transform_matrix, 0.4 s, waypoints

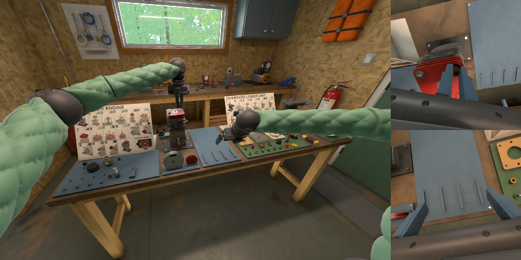R 647 -337 126, 57 -1 -82, -1 -100 0, 106. L 894 -132 250, 0 0 -100, -42 -91 0, 12. Base. Camera 150 -29 517, 83 -22 -50, -26 -97 0
right matrix: 0.819 -0.007 0.574 0.647 -0.005 -1.000 -0.005 -0.337 0.574 0.001 -0.819 0.126; gripper: 0.106
left matrix: 0.907 -0.420 0.002 0.894 -0.420 -0.907 -0.003 -0.132 0.003 0.002 -1.000 0.250; gripper: 0.012
base: 0.000 0.000 0.000

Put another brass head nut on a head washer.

right matrix: 0.819 -0.007 0.574 0.648 -0.005 -1.000 -0.005 -0.337 0.574 0.001 -0.819 0.126
left matrix: 0.905 -0.426 0.001 0.893 -0.426 -0.905 -0.002 -0.133 0.001 0.002 -1.000 0.249; gripper: 0.027
